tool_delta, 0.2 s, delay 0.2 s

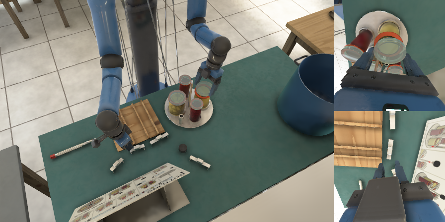R -173 913 438, 15 99 8, 65 -4 -76, 32. L 172 864 706, -19 97 -17, 66 -1 -75, 82. Base. Camera 1013, 0 83 55, 100 0 0

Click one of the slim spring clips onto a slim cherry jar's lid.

R422511514505484481500 L500495503500500500490 B500500500
